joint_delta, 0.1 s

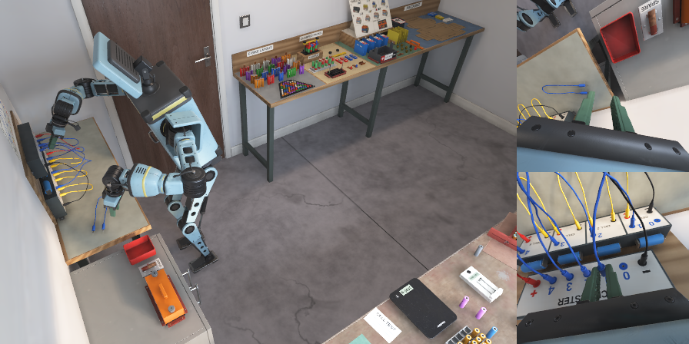R joints 102 41 -75 110 59 -87 65, 561 -178 272, 57 2 -82, -2 100 0, 12. L joints 117 82 -94 120 94 -79 1, 413 376 231, 20 -16 -97, 61 80 -1, 30. Torso joints 475. Base. Camera 435 1616 1432, -37 -63 -68, -85 52 -2

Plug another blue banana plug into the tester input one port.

R480493490482474516504489 L500501500501500500500500 B500500500
